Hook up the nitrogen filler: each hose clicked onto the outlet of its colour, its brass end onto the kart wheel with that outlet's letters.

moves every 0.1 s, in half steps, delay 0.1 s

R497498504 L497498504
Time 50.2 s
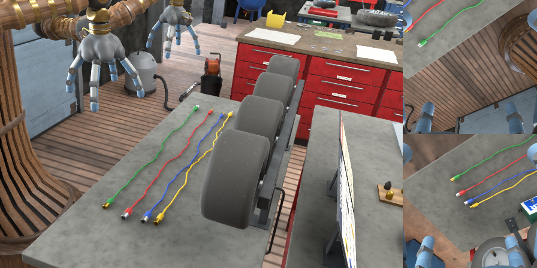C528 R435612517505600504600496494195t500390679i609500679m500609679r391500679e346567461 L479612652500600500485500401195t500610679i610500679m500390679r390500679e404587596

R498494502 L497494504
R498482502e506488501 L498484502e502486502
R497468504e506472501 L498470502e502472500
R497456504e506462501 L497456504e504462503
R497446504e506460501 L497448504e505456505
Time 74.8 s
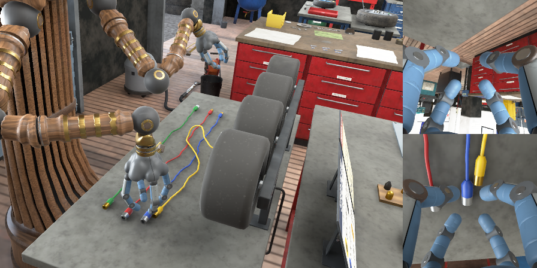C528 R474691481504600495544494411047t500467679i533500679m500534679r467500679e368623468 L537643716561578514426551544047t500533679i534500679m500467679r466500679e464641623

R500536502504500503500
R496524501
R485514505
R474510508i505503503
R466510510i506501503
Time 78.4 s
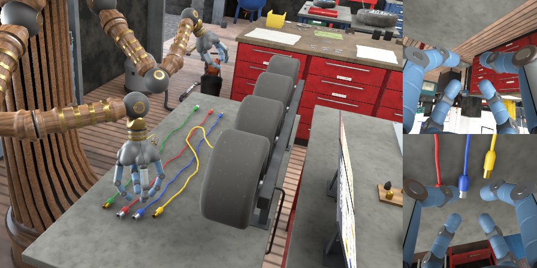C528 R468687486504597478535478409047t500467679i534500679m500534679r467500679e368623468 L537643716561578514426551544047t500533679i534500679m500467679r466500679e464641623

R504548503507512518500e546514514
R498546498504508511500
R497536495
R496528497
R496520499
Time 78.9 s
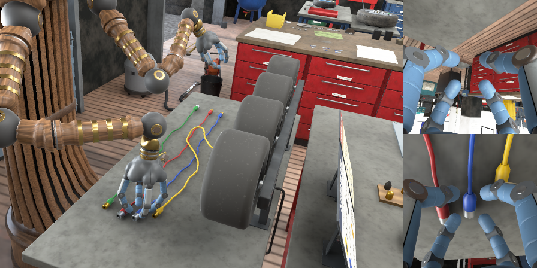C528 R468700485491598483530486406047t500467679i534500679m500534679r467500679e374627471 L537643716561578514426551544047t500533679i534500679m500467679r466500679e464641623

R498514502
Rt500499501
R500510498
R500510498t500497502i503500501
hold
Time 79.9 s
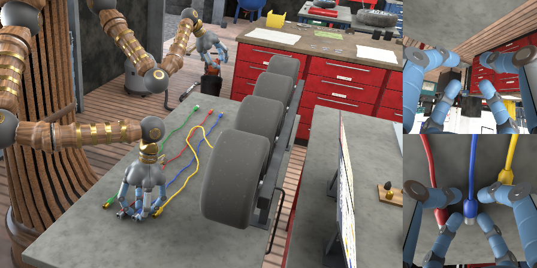C528 R468702486492598484531487406035t500472676i527500676m500527677r473500677e373628471 L537643717561578514426551544047t500533679i534500679m500467679r466500679e464641623

Rt500510495m499482490r520502489
Rm498484491
Rt500508495i484500491m496486492r518503490
hold
Ri483500491m496485492
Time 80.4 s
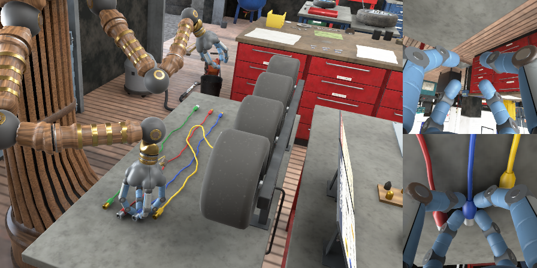C528 R468703485491598483531486406023t500478674i521500674m503520673r478498674e373628471 L537643716561578514426551544047t500533679i534500679m500467679r466500679e464641623

hold
Rm495485492r519504490
Ri482499490
hold
hold
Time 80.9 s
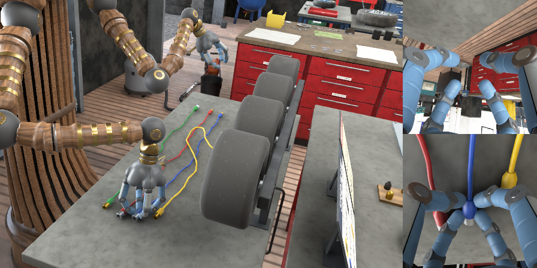C528 R468703485491598483531486406023t500478674i521500674m503520674r478498674e374628471 L537643716561578514426551544047t500533679i534500679m500467679r466500679e464641623

R498498500m494485491r519504489
R498484500
R500464502
R499442504499496496500i483498490r519505489e500474488
R501424506498492489500e489466482
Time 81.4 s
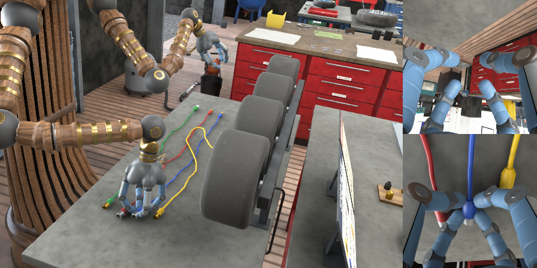C528 R468699485491598483531486406023t500478674i521500674m502520674r478498675e373627471 L537643716561578514426551544047t500533679i534500679m500467679r466500679e464641623

R503408509497486483500m494485491e475466479
R505400509496478479500e467466480
R504398511496474477500m493485491e465464482
R506398511496472479500r519506489e469462482
R506402511493472481500e475462483
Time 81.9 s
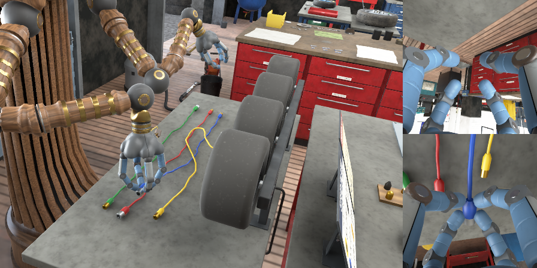C528 R470675487511597480542477412023t500478674i521500674m502520674r478498675e365617465 L537643716561578514426551544047t500533679i534500679m500467679r466500679e464641623

R508404514491472480500i483497490e478462486
R512406522491470482500e488462488
R515410531491470484500m492485491e500462490
R519418542488470486500e516464493
R525428555488470488500r520507489e528464493
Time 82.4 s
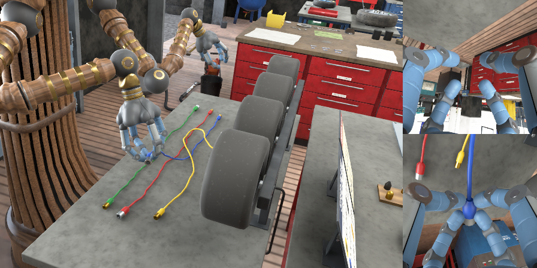C528 R474649492533592478560462429023t500478674i521500674m502520674r478498675e360606461 L537643716561578514426551544047t500533679i534500679m500467679r466500679e464641623

R528444570485468491500
R532462583485468493500
R535480588487468496500m491485491r520507488e568478506
R535496590486468500500e576480509
R535512588486468501500e579486514
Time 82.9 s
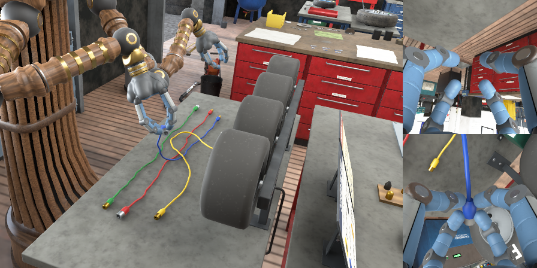C528 R484636513547586478575448459023t500478674i521500674m502520674r478498675e377596461 L537643716561578514426551544047t500533679i534500679m500467679r466500679e464641623

R536528584485468503500e578492518
R533542575487468506500i483496490e573498523
R531554566486468510500t500508496r520508488e569502524
R529564556488468512500m490485491e561508525
R526570547490468512500e549512523
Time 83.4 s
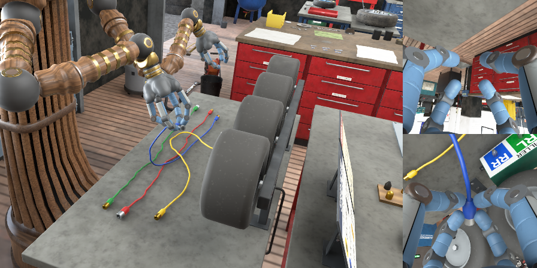C528 R494647533547586481586450491023t500478674i521500674m502521674r478498675e397595467 L537643716561578514426551544047t500533679i534500679m500467679r466500679e464641623

R524578539491470515500e541514520
R521580530491470515500e541516523
R520582524493470517500e535516520
R522584522495470517500r521508487e537516523
R525588519496470520500m489484491e542516528
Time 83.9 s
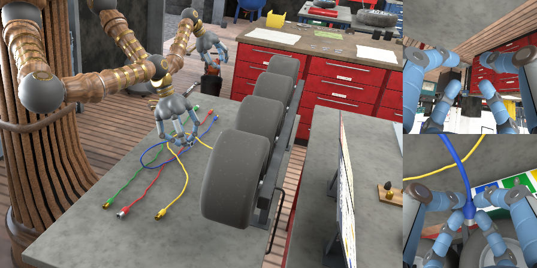C528 R501670542539591486591465521023t500478674i521500674m502521674r478498675e408599473 L537643716561578514426551544047t500533679i534500679m500467679r466500679e464641623

R530588515496472520500
R534580512498474520500
R539570509499478518500
R542554503500484514500r521509487
R543538498500490510500e537508531
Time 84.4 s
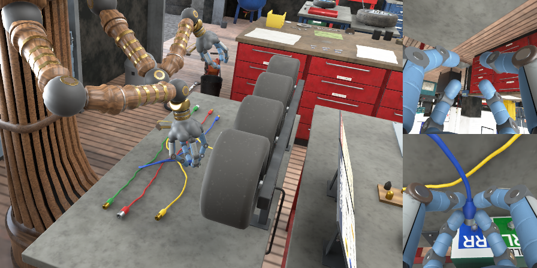C528 R510692545524597491588482543022t500478674i520500674m502520674r478498675e420604482 L537643716561578514426551544047t500533679i534500679m500467679r466500679e464641623

R536520494501496504500i484495491e528504523
R528508493m488484490e518504515
R515500497
Rr522509486
R498498502
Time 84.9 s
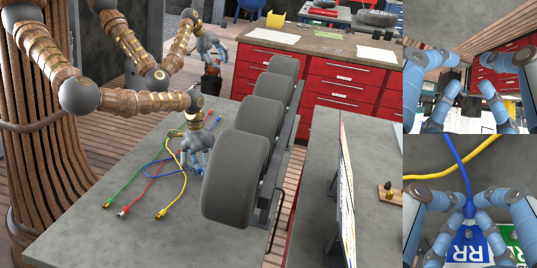C528 R518697544520598493588485546023t500478674i521500674m502521674r478498675e424604486 L537643716561578514426551544047t500533679i534500679m500467679r466500679e464641623

hold
hold
Rm487484490
R502496498t501507496r522510486
R511496496500504500500t501507496
R517494495t501507496
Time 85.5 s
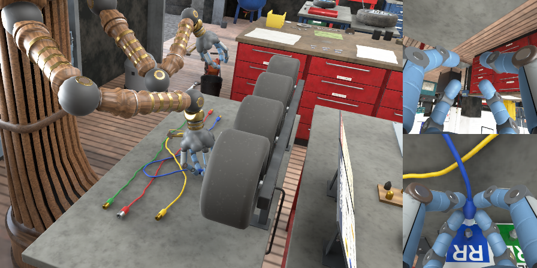C528 R518697543521598493588485546023t500478674i520500674m502521674r478498675e424604485 L537643716561578514426551544047t500533679i534500679m500467679r466500679e464641623

R519494495500504500500t501507496
R518496493500504498500t501507496
R516498493t501507496i485494491
R516498493t501507496
R515496495t501507496m486484490
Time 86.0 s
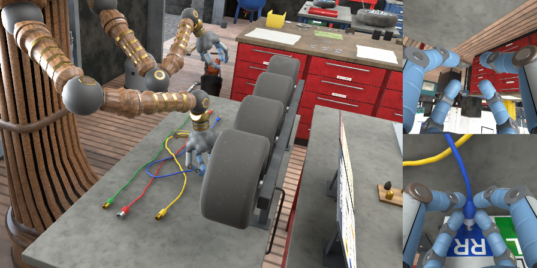C528 R523696541521598493589484543023t500478674i520500674m502521674r478498675e426605487 L537643717561578514426551544047t500533679i534500679m500467679r466500679e464641623

R511496498t501507496r523510485
R506496499t501507496
Rt501508496
Rt501508496r523511485
Rt501508496m485485490
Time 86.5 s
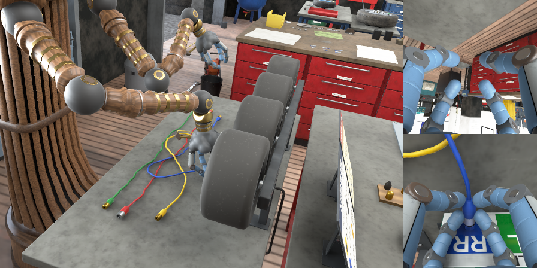C528 R525696541520598493589485543023t500478674i521499674m502520674r478498675e427605488 L537643716561578514426551544047t500533679i534500679m500467679r466500679e464641623

R504498499t501516490i474496482m486474481r533510475
R509498497t501520487i469496477m487469476r538510470
R513496496t501521486i468496476m487468475r539510469
R515496495t501520487i468496477
R518496493t501520487m486468475
R520496491t500522486i467502476m497468476r535503474e514494511
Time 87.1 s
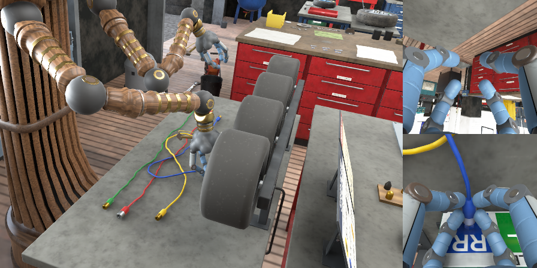C528 R526696541520598493589485543022t500478674i520498674m503519674r479496674e428605489 L536643716561578514426551544047t500533679i534500679m500467679r466500679e464641623

R520496491
hold
R513498494
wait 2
R507498497
R500498500
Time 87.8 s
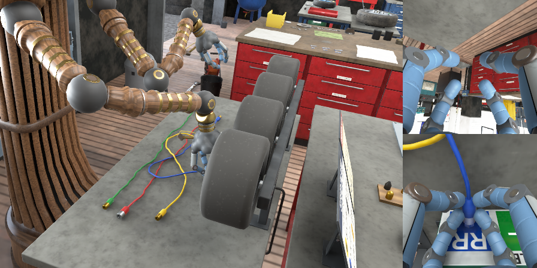C528 R527696540520598493589485543021t500478674i521498674m503519674r480495674e428604490 L536643717561578514426551544047t500533679i534500679m500467679r466500679e464641623

R496498501
R493498503
Ri467501476m497468475
hold
Rt500521486m498467473r535504473
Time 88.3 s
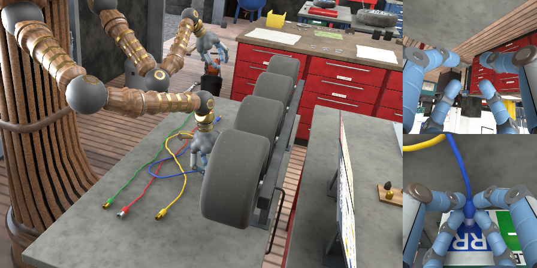C528 R527696540521597493589484543021t500479674i520500673m503520674r479496675e428604489 L537643716561578514426551544047t500533679i534500679m500467679r466500679e464641623

hold
Rt500516490i474500483m498473481r527503481
Rt500505497i491500495m499490494r510501494
R498498502t500499500i501500500m500501500r499500500
Rt500499500m500501500r499500500
Rt500498500i501500500m500502500r498500500
Rt500498500i501500500r498500500
Rm500501500
Ri501499500
Rt500501500m499501500
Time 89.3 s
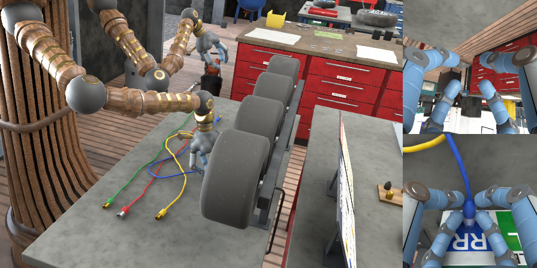C528 R527696540521598493589484543027t500476674i523499674m503523675r476496675e427604489 L537643717561578514426551544047t500533679i534500679m500467679r466500679e464641623

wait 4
R498498500
hold
hold
R489482504 L491500519
R479464506m500499500 L481500539
R465452512500508490500t500498501i503501501m500504501r496501501e480482476 L471500560502496500500
R456452517500516480500t500494503i506501503m499507503r494503503 L465502573504492503500
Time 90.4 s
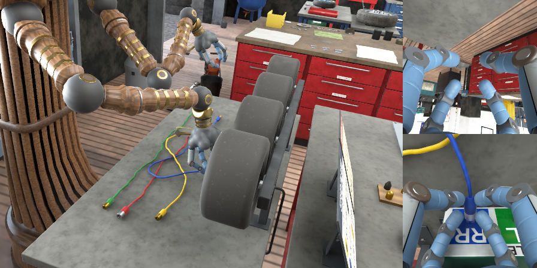C528 R523690541524597492589481541028t500476674i524499674m502523675r475496675e424602485 L533643724561578515425550543047t500533679i534500679m500467679r466500679e468641628

R450456518500520476500t500493503i508501503m498508503r493503503 L459502582504490503500e528504546
R446462519500524476500t500493503i507500503m498507503r494502503 L458500588506488503500e528502548
R444468516502524478500i505500502 L457502592508486503500e524506549
R443472512504524478500r497501501 L457504592508484503500e519510550
R441478500506526479500t500498501 L457502592508482503500e518510550
